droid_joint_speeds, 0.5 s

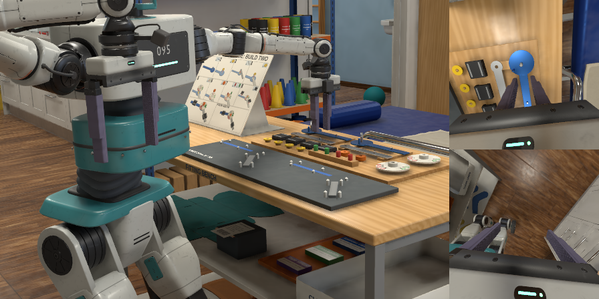R joints -10 111 32 129 -61 92 -133, 303 -319 239, 0 0 -100, 0 -100 0, 128. L joints 102 106 -108 59 91 -82 109, 172 776 41, 0 0 -100, 40 92 0, 36. Torso joints 335. Base. Camera 1107 -1222 522, -53 81 -24, 84 54 -4

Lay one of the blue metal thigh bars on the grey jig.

[0.00, 0.00, 0.00, 0.00, 0.00, 0.00, 0.00, 0.00, 0.00, -0.01, -0.08, -0.02, 0.05, 0.06, -0.01, 1.00, 0.000, 0.000, 0.000, 0.000]
